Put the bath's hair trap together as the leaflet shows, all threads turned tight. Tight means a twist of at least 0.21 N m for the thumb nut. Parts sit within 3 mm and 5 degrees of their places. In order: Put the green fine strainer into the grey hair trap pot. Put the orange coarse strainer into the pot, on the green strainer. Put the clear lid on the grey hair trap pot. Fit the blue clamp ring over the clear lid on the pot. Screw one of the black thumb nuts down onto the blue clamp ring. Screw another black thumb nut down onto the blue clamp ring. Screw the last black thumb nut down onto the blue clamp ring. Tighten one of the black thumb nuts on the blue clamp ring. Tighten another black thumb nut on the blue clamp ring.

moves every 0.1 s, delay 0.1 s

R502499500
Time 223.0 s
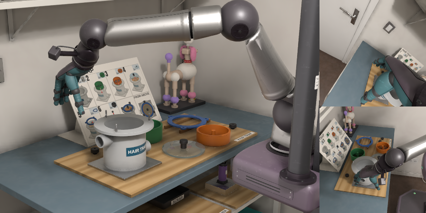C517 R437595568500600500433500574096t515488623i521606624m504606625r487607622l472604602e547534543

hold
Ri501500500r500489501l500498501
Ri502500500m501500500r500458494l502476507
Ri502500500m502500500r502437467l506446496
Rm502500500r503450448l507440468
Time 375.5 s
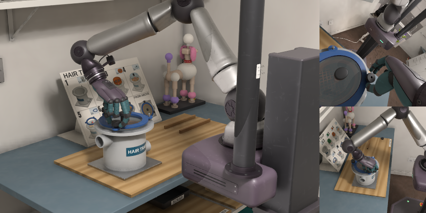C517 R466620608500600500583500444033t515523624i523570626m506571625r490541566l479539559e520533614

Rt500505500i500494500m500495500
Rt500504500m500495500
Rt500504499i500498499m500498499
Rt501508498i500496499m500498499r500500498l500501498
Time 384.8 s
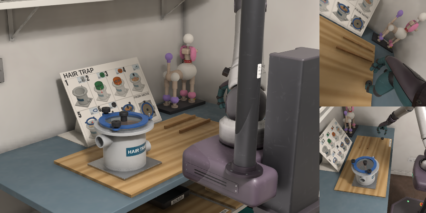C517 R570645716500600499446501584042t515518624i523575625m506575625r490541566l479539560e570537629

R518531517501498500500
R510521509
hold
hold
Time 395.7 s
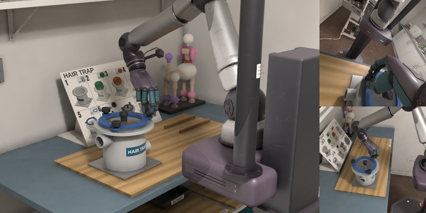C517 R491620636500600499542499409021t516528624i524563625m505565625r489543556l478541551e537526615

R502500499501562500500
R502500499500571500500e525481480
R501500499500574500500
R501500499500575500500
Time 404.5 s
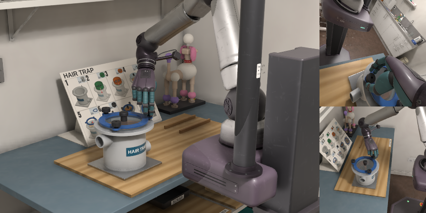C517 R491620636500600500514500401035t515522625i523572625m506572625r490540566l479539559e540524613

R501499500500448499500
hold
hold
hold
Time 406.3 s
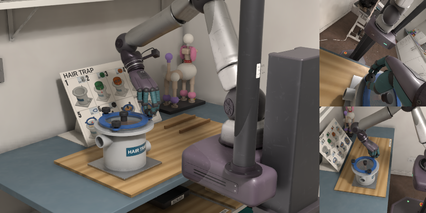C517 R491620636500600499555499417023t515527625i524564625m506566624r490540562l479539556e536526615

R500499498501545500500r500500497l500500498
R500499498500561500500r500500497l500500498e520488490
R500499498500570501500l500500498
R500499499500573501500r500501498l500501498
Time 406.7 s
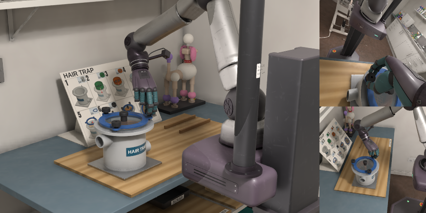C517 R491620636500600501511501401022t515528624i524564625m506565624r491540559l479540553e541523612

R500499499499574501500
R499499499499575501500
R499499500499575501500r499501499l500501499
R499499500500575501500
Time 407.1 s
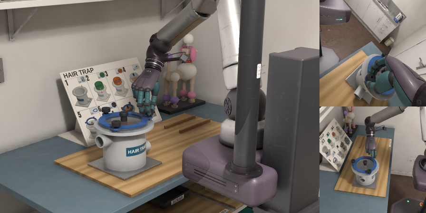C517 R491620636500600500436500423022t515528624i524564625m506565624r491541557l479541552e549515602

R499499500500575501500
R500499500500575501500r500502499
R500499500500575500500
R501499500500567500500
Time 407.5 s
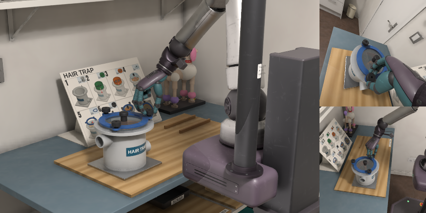C517 R491620636500600500400500493022t515527624i524564625m506565624r490542556l478541551e553509585

R501499500500551501500
R501499501501537501500
R501499501501527501500
R501499500501524500500
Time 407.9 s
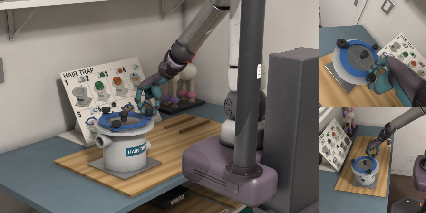C517 R491620636500600500412500548022t514528624i524564625m506566624r490543556l478541551e554507575

R501499500500522500500
R501499501500522500500t503514496
R501499501500521500500
R500499500500520500500
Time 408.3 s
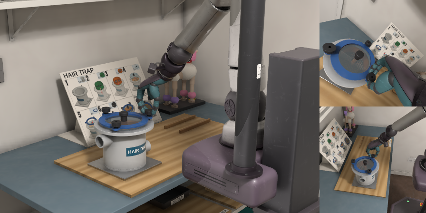C517 R491620636500600500426500568022t515528624i524565625m506566624r490543556l478541551e553506571

R500499500500519501500
R500499500500518501500
R500499500500518500500
R500499501500518500500
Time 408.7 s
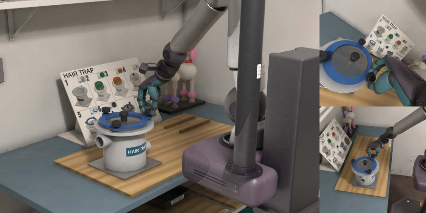C517 R491620636500600499442500581022t515528624i524565625m506566624r490543556l478541551e549506567

R501499501501519500500
R501499501501519500500
R501499501500526500500
R501499501500538500500
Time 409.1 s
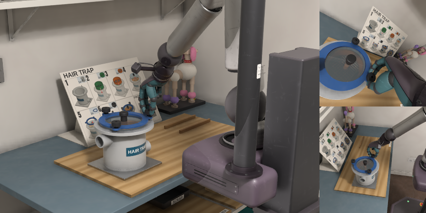C517 R491620636500600500459500591022t515528624i524565625m506566624r490543556l478541551e545507563

R501499501500551500500
R501499501501562500500
R502499501501569500500
R502499500500573500500
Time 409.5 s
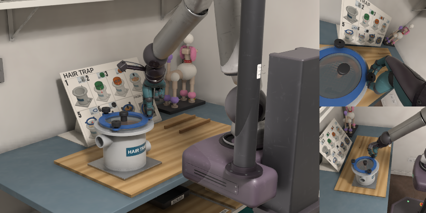C517 R491620637499600500512500599022t515528624i524564625m506566624r490543556l478541551e529511556

R502499499500574500500t503515496
R502500499499575500500
R502500499499575500500
R502500499498575501500
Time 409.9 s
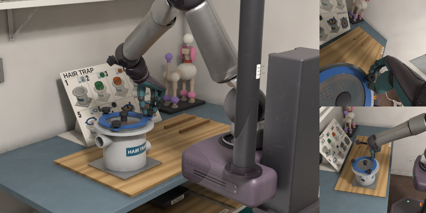C517 R491620637500600502580499560022t515528624i524564625m506566624r490543556l478541551e508522555

R502500499498574501500
R501500498498574501500
R501500498498574501500
R501500498498575501500
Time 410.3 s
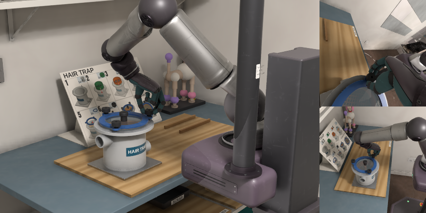C517 R491620636500600502599500483022t516528624i524564625m506566624r490543556l478541551e495533566

R501499499498570501500
R501499499498550501500
R501499499498528501500
hold
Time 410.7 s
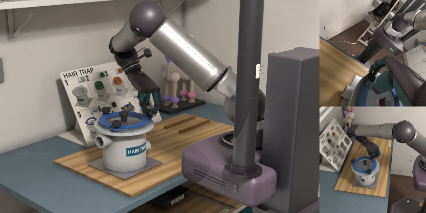C517 R491620636501600501566500424022t516528624i524565625m506566624r490543556l478541551e492538576

hold
hold
R501499499499499501500t501514496
R502499499499495501500t500507499i499497500m500498500
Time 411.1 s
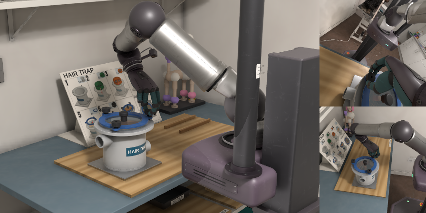C517 R491620636501600501561500421022t516528624i524565625m506566624r490543556l478541551e492538576

R502499499499488501500t500499500i500501500m500501500
R502500499499469501500t500498500i500502500m500502500
R501500499500450501500t500496500i500505500m500505500
R501500499500435501500i500504500m500503500
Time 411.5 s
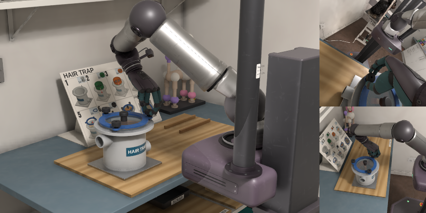C517 R491620636500600500580500439028t517525625i524567625m506568624r490543556l478541551e493536573

R501500500500428500500
R502499501500425500500t499498500r500499501l500499501
R501499501500424499500i500501500m500501500r500499502l501498503
R501500501500424499500i500502501m500502501r500498506l501498505
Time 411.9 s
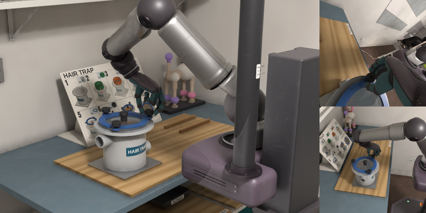C517 R491620636499600500599501514033t516522625i524570625m506570624r490542557l478540552e501527560

R500500500500424499500t499500500r500499504
R500500500500424500500i500501500r500497504
R500500499500424500500r500498503l500500502
R500501499500425500500r500499503
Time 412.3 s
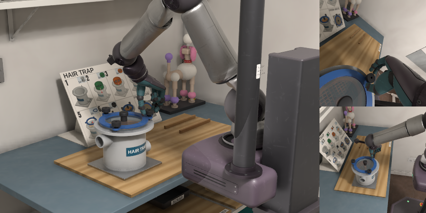C517 R491620637500600500557500582035t515522625i524571625m506571625r490539563l479539556e519516554

R500501498501427500500l500500502
R500501498501436500500l500500502
R500501498501447501500r500501501
R500501498500457501500r500501501
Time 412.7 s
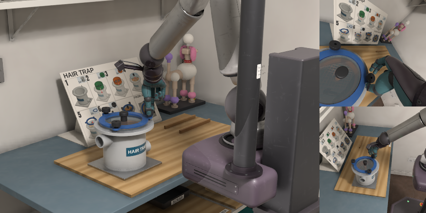C517 R491620637500600500488500599035t515522625i524572625m506571625r490539565l478539559e538509559

R500500499500462501500r500501501
R501499500500469500500
R502498500501476500500
R501498500501481501500
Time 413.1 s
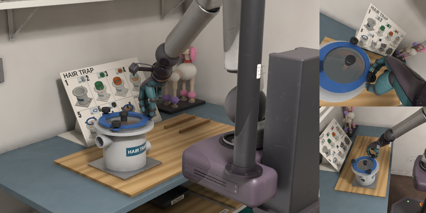C517 R491620636500600500453500588035t515522625i524572625m506571625r490540566l478539559e546507565

R501499500500483501500
R501499500500484500500
R501499501500484500500
R501499500500484500500
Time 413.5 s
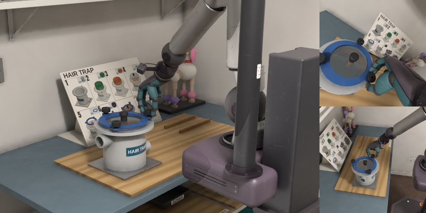C517 R491620636500600500438500578035t515522625i524572625m506571625r490540566l478539559e550506569

R501499500500485500500
R501499500500485500500
R501499500500482500500
R500499500500477501500
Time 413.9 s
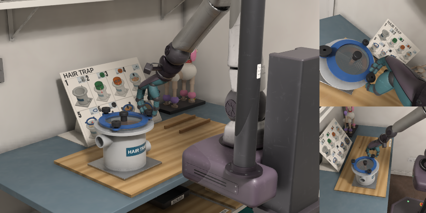C517 R491620636501600500426501567035t515522625i524572625m506571625r490540566l478539559e553507572

R500499500500471501500
R500499500501468501500
R500498500501465501500
R500499500501455501500
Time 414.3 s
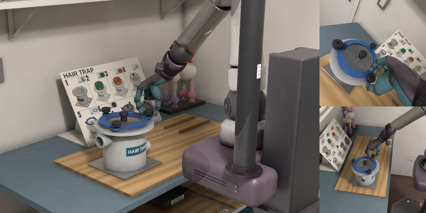C517 R490620636500600500408500540035t515522625i524572625m506571625r490540566l478539559e555507578

R500499499500442501500
R501500500500432500500
R502500500500428500500
R503500500500426500500
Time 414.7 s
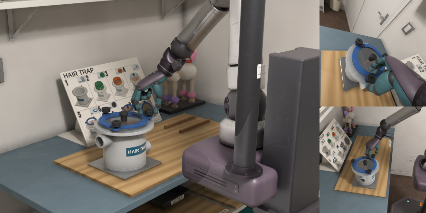C517 R490620636500600501404500474035t516521625i524572625m506571625r490540566l478539559e555511593

R503500499500426500500
R503500499500425500500
R502500499500426499500
R502500500500426499500
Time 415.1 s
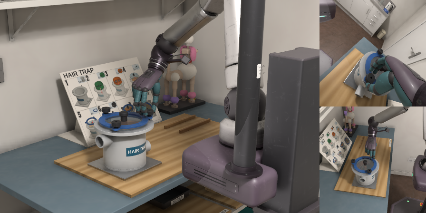C517 R490620636499600500453500412035t515522625i524572625m506571625r490540566l478539559e551519610

R502500500500426499500
R502500500501425499500
R501500499501428499500
R500500499501446499500
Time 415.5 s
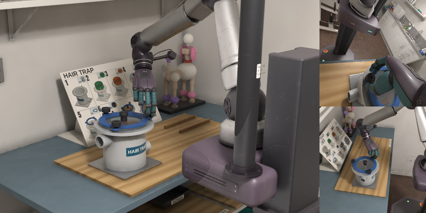C517 R491620636499600500532500405035t515522625i524572625m506571625r490540566l478539559e543526618

R500499500500468499500
hold
hold
R501500499
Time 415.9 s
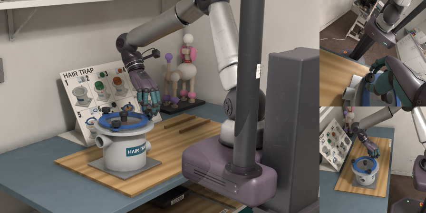C517 R491620636499600499557500418035t515522625i524572625m506571625r490540566l478539559e540528618

hold
Rt500506499i500495500m500495500
hold
Rt500506500i500495500m500495500
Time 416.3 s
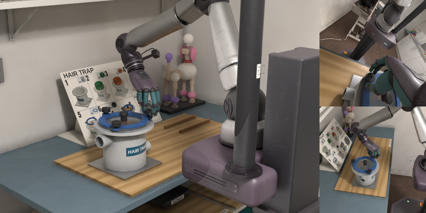C517 R491620636500600500557500418028t515525624i524568625m506568625r490540566l478539559e539528618

Rt500499500i499500500m499500500
Rt500504499i499499499m500499499
Rt500510498i499496499m500497499r500500497l501500498
Rt501514496i500494498m500495498
Ri500495499r500500497l501501497
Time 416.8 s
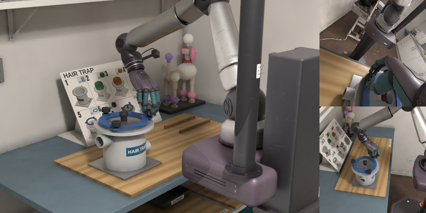C517 R491620636500600500557500418023t515527624i523566625m506565624r490540563l479539558e539528618

R501499499501503500500t501513497i499494499m500495499r500500497
R502499499501511499500t501513497m500495499r500500497l500500498
R502499499501525499500i499493499r500500497l500500498
R501500499500543500500r500500497l500500498
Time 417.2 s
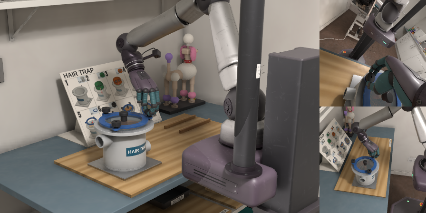C517 R491620636500600501548500413022t514527624i523565625m506564624r490540560l479540555e540527618

R501500499500559501500l500501498
R501500499500569501500t503514496i499495498r500501498l500501498e526482482
R501499499500573501500
R500499499500574501500
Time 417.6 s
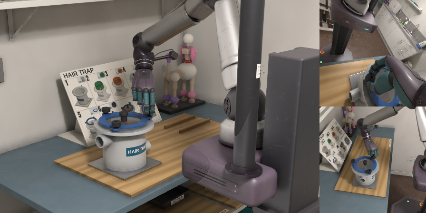C517 R491620636500600501483501401022t513527624i523564625m506563624r491541558l479541552e548523614

R500499499500575501500t505514497m500497499r499501499l500501499
R500499499500575501500
R501499500500575501500
R501499499500575501500r500501499l500500499
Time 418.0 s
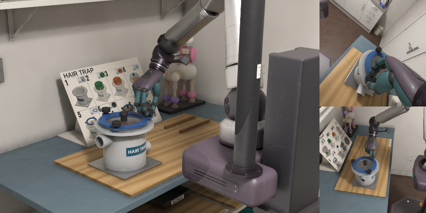C517 R490620636501600501417501444022t514527624i523564625m506563624r490542557l478542551e555514600

R501499499500575501500
R501500499500575501500
R501499499500567501500
R501499499501552501500
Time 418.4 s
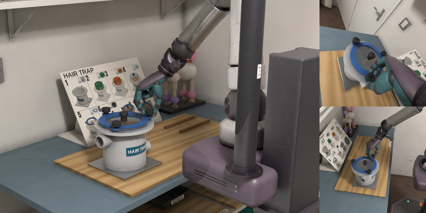C517 R491620637501600500402501521022t514527624i523565625m506563624r490542556l478542551e556508582

R501499499501537500500t506514496r500501500
R501500499501527500500
R500500499500522500500
R500500499500521500500
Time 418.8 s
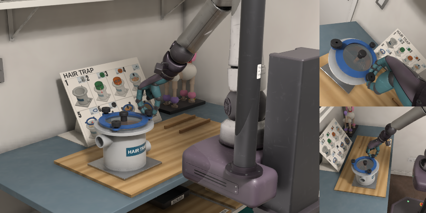C517 R491620637501600500417500555022t515528624i523566625m506564625r490543556l478542551e555507575

R500500499500521500500
R500499499501520500500
R499499499501518500500
R499500499501517501500
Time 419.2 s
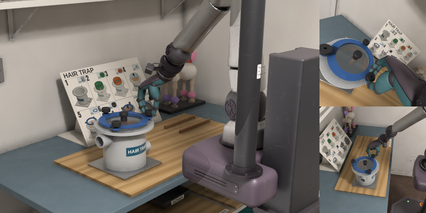C517 R491620637501600500431501572022t516528624i523566625m506564625r490543556l478542551e553507571

R499500499501516501500
R499499499501516500500
R499499499500516500500
R499499499500516500500t504512497i499492498m500496498
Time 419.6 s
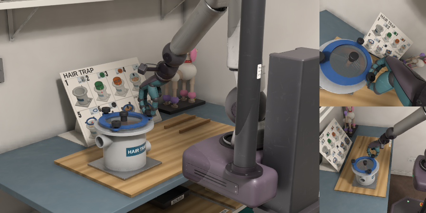C517 R491620637500600500445500583022t515529624i523566625m506564625r490543556l478542551e549507567

R499499500500516500500
R499499500501516500500
R499499500501518500500
R500499500501529500500
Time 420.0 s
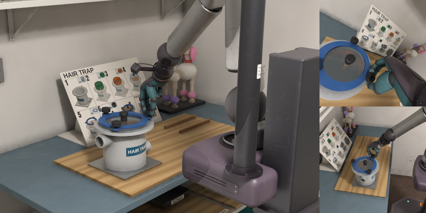C517 R491620637500600500461500592022t515528624i523566625m506564624r490543556l478542551e546507564

R500499500501543500500
R500499500501556500500
R500499500501566500500
R500499500501571500500
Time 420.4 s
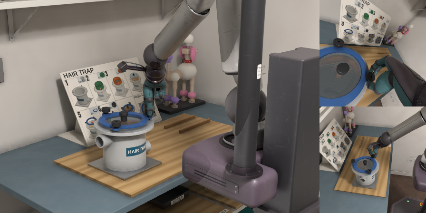C517 R491620636500600500512500599022t516528624i523565625m506564624r490543556l478542551e534510559

R500499500501573500500
R500499499500574500500
R500499499500574500500
R500499500500574500500
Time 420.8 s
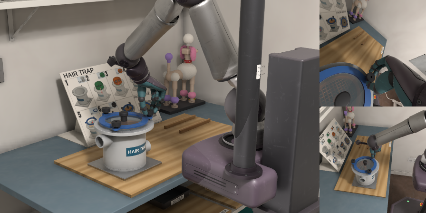C517 R491620636499600501580500560022t515527624i523565625m506563624r490543556l478542551e514518558

R500500500500574500500
R500500500499574500500
R501499500499574500500
R501499500499574500500
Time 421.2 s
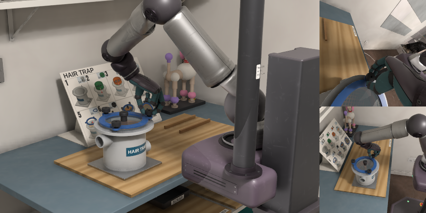C517 R491620636500600501599500483022t515528624i523565625m506563624r490543556l478542551e499529567

R501499500499574500500
R501499500499560500500
R502499500499539500500
hold
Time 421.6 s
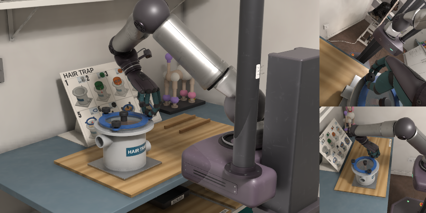C517 R490620636501600501566500425022t515528624i523565625m506563624r490543556l478542551e494535577

hold
hold
hold
R502499500500495500500t503510498i499495499m500498500
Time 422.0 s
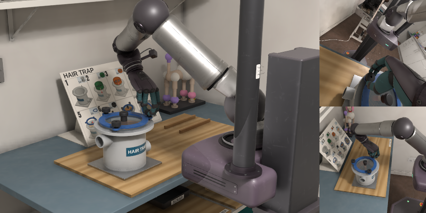C517 R490620636501600501561500421022t516527624i523565625m506563624r490543556l478542551e494535578

R503499500500487500500t501503500i500499500m500499500
R503499500500468500500t500499500i500501500m500501500
R503500500500449500500t500497500i500503500m500504500
R502500500500435500500t500496500i500504500m500505500
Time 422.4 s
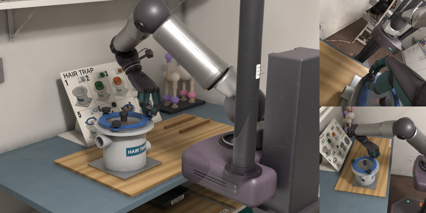C517 R491620636500600501580500440026t516525625i523567625m506565624r490543556l478542551e495534574

R501499500500428499500i500503500
R501499500500426499500
R501499501500425499500m500502500r500499502l500499501
R501499501500425499500i500501500m500502500r500498503l500499504
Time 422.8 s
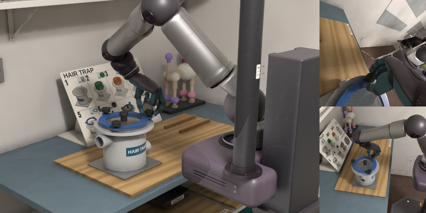C517 R491620636500600501599500514032t516522625i523570625m506569624r490543556l478541551e503526563

R500499500500424499500m500502501r500497504l500499503
R500499500500425499500t499500500i500502500m500502501r500499506l501499505
R500500499500425500500r500499504
R500500499500425500500r500500504l500500503
